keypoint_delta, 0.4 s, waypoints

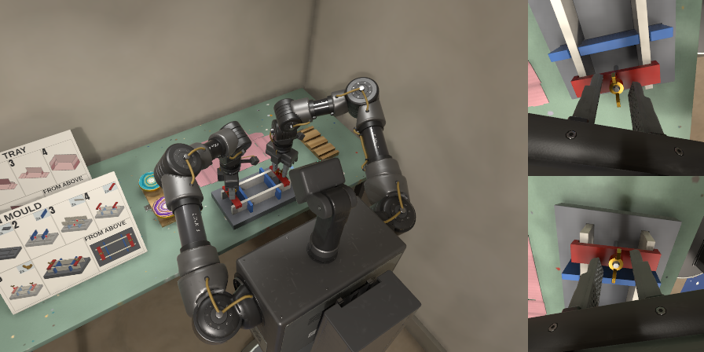R 98 1099 1003, 0 100 0, 79 0 -62, 34. L -76 1098 896, 1 100 0, 12 0 -99, 32. Base. Camera 1197, 3 75 66, 100 -3 0

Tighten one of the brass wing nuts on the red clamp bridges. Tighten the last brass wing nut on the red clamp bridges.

R497496500495501505505501497 L501497497501500493499500508 B500500500
